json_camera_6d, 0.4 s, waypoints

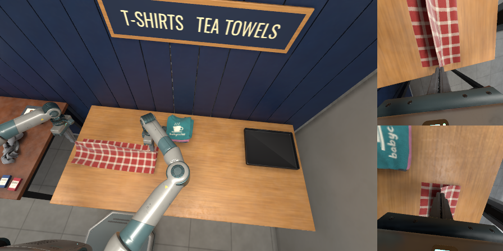R -234 151 1116, -7 69 72, -9 72 -69, 2. L -750 94 1124, -5 68 73, -8 73 -68, 2. Base. Camera 1970, 4 -47 -88
{"right": {"position": [-0.234, 0.151, 1.116], "rotation": [0.994, 0.112, -0.013, -0.090, 0.719, -0.689], "gripper": 0.002}, "left": {"position": [-0.750, 0.094, 1.124], "rotation": [0.995, 0.095, -0.020, -0.083, 0.726, -0.682], "gripper": 0.002}, "base": [0.000, 0.000, 0.000]}

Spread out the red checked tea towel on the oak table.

{"right": {"position": [-0.230, 0.146, 1.179], "rotation": [0.994, 0.112, -0.016, -0.086, 0.664, -0.743], "gripper": 0.000}, "left": {"position": [-0.746, 0.088, 1.187], "rotation": [0.995, 0.102, -0.021, -0.084, 0.668, -0.740], "gripper": 0.000}, "base": [0.000, 0.000, 0.000]}
